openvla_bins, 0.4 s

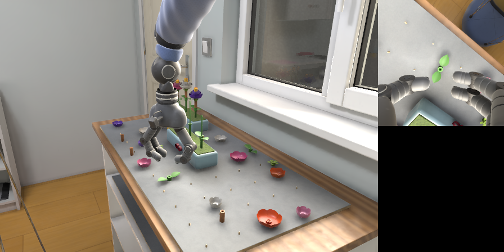R -58 99 871, 1 94 35, -87 -16 46, 38, tips 0 -31 158, 15 30 160, -15 30 160. Base. Camera 469, 0 -94 -35

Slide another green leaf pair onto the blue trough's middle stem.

125 141 129 128 144 134 64 128 128 128 128 128 128 128 128 128 128 128 128
